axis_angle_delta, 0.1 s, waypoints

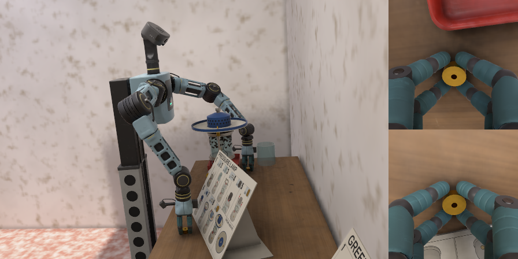R 184 -478 757, -5 7 -100, -8 99 7, 7, tips 18 -12 131, 19 11 131, -19 11 131, -19 -9 131. L 494 174 755, -2 -8 -100, 26 96 -8, 5, tips 19 10 131, 19 -11 131, -19 -10 131, -19 11 131. Base. Camera 342 -1699 1414, -7 97 -21, 99 5 -9

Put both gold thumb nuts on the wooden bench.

right position: 0.0 0.0 0.0; rotation: 0.24 0.27 0.93 0.3; gripper: 2.5; thumb: 0.0 -0.9 0.0; index: 0.0 0.9 0.0; middle: 0.0 0.9 0.0; ring: 0.0 -1.4 0.0
left position: 0.0 0.0 0.1; gripper: 2.7; thumb: 0.0 1.4 0.0; index: 0.0 -0.9 0.0; middle: 0.0 -1.0 0.0; ring: 0.0 1.2 0.0
base: 0.1 0.0 0.0
